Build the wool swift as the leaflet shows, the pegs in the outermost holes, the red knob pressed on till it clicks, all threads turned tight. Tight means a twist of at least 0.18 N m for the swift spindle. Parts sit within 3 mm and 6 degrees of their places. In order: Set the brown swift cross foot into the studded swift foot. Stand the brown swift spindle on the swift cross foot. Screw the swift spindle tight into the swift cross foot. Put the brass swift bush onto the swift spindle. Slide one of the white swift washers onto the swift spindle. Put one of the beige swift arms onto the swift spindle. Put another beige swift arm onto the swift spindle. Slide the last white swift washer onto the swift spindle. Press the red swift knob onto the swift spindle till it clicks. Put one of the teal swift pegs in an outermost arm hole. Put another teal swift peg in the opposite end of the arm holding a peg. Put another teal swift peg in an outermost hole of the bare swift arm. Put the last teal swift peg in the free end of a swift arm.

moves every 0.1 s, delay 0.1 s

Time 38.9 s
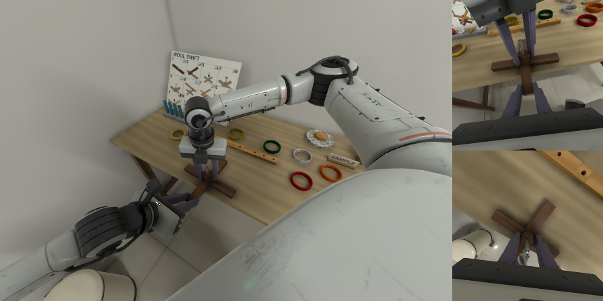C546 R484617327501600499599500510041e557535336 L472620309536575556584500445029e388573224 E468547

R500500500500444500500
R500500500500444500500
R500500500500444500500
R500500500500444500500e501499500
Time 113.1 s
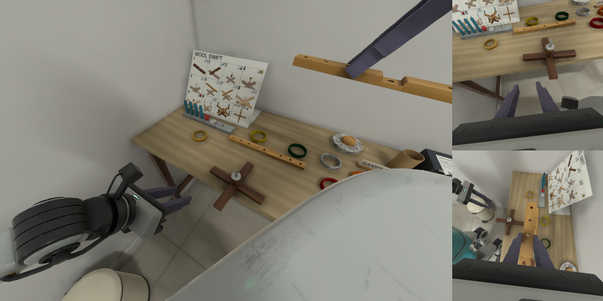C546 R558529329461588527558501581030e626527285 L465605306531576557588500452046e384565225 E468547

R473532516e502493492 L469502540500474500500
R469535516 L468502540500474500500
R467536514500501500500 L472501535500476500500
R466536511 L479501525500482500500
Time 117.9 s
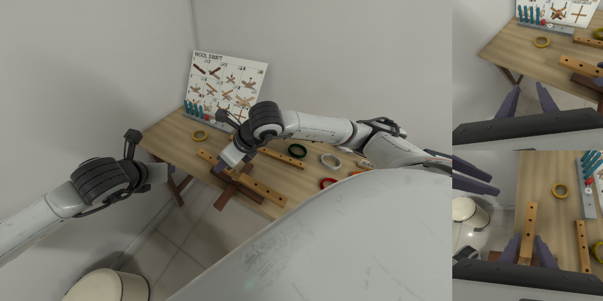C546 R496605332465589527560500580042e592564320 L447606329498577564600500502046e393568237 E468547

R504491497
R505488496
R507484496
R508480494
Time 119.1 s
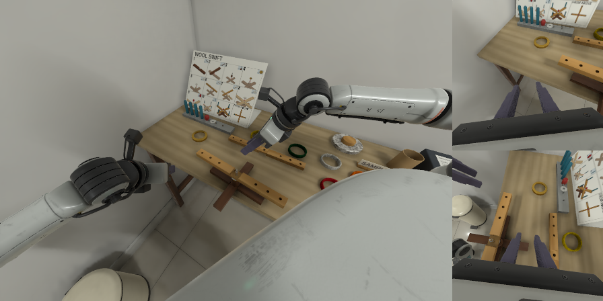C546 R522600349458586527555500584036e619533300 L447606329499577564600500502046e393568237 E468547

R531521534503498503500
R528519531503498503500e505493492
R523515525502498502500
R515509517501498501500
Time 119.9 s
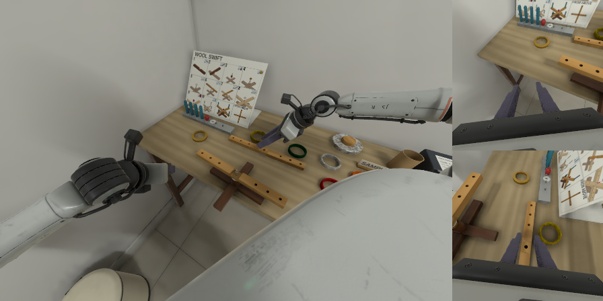C546 R537610365452583529552500586036e620530297 L447606329498577564600500502046e393568237 E468547

hold
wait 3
R495506502500500501500
R491512504
R490516505
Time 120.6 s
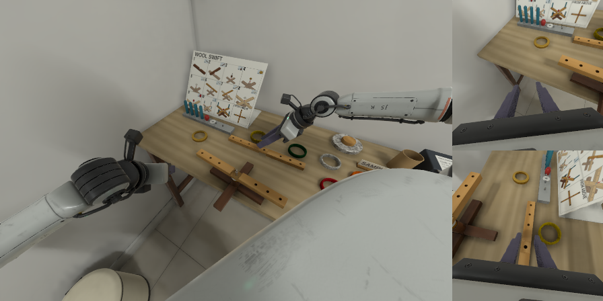C546 R536612366452583529552500586036e619532299 L447606329498577564600500502046e393568237 E468547

R491516506
R492513505
R494510503
R497506502
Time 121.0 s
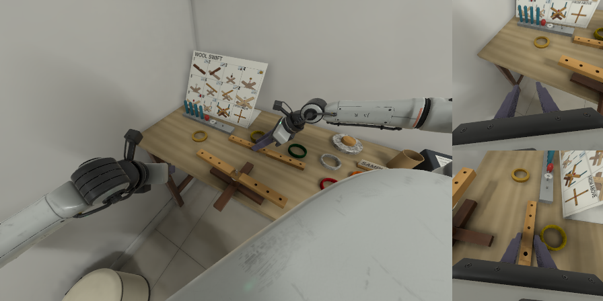C546 R532618368452583528552501586036e617538302 L447606329498577564600500502046e393568237 E468547

R498503501
hold
hold
R500500500500500500485
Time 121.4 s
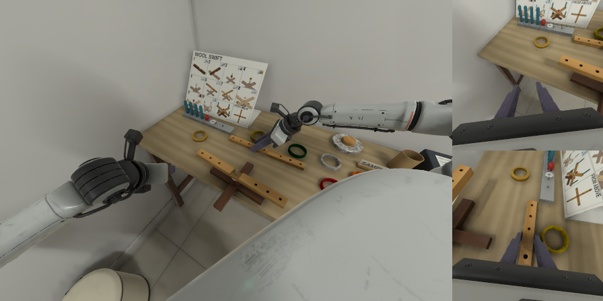C546 R531620369452583529552500586036e617539303 L448606329498577564600500502046e393568237 E468547

hold
hold
hold
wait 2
R500496500
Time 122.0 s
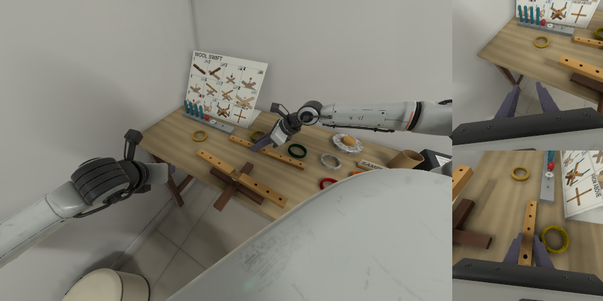C546 R531620369452583529552500586029e617539303 L447606329498577564600500502046e393568237 E468547

R500490500
R500483500
R499477499500499500500
R494471490500493500500
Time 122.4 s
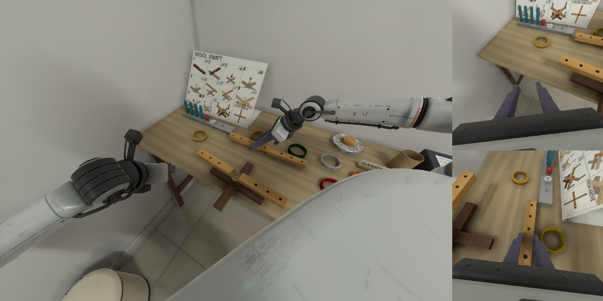C546 R531613368452583528551500586029e618537302 L447606329498577564600500502046e393568237 E468547

R488467480500485500500
R481467469500476500500 L500500500
R477469461500470500500
R475475456500467500500
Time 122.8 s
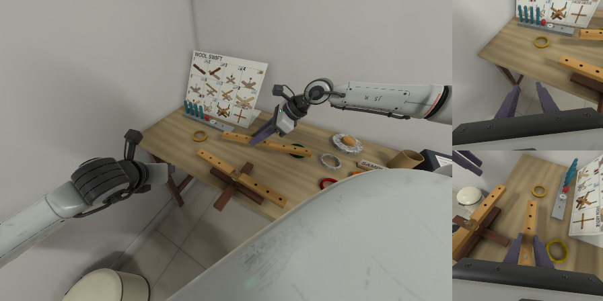C546 R523599356445583512521500598029e618535301 L447606329498577564600500502046e393568237 E468547

R475479454499466500500
R475483454499466500500
R476488454500466501500
R477492454500466501500
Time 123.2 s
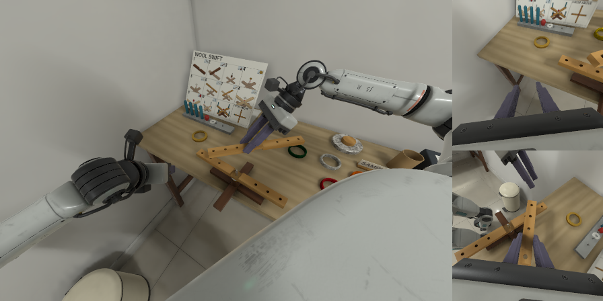C546 R513591336447583483469500595029e612543308 L447606329498577564600500502046e393568237 E468547

R478496455499466500500
R479501459499468499500
R482505464500472500500
R488507474500480500500
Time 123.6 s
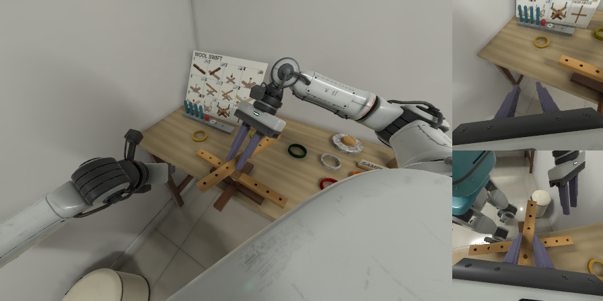C546 R504591318461583460428500570029e598555319 L448606329498577564600500502046e393568237 E468547

R493507483500488500500
R496505491500494500500
R498503496500497500500
hold
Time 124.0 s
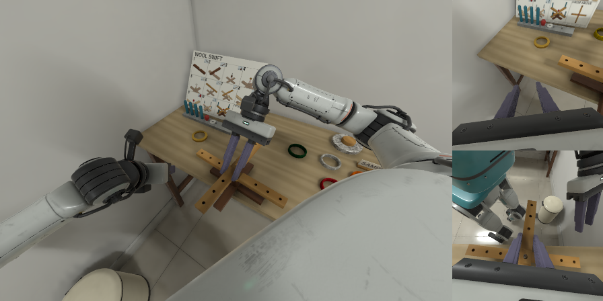C546 R501594313467583455420500560029e593559321 L448606329498577564600500502046e393568237 E468547

hold
R500499500500500500500
hold
hold
R500500500
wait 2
R500502501
R500504502
R500507501
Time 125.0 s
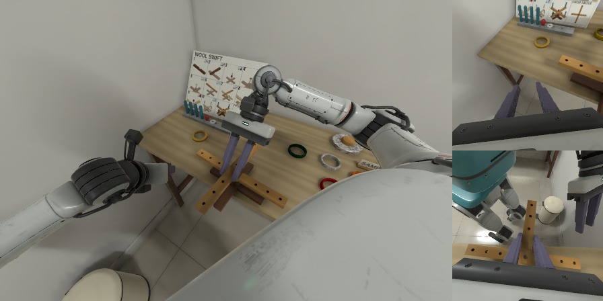C546 R501594313467583455420500560029e593559321 L447606329498577564600500502046e393568237 E468547

R500509500
R500510500
R500511500
R500514500
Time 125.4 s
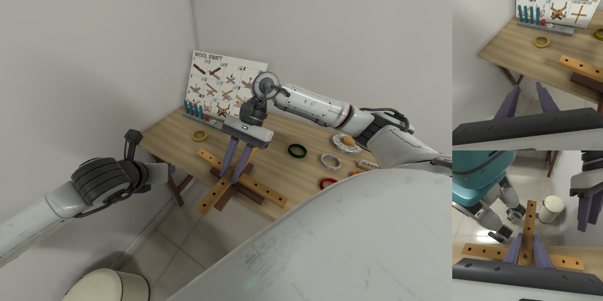C546 R501599313467583455420500560029e593560320 L447606329498577564600500502046e393568237 E468547

R501516500
R500513500
R500508500
R500504500
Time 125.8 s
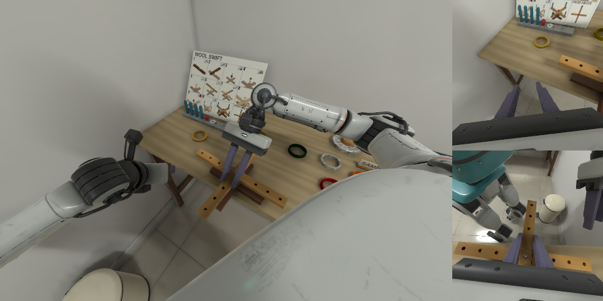C546 R501604313467583455420500560029e594562319 L447606329498577564600500502046e393568237 E468547

R500502501
hold
R500501500
hold
hold
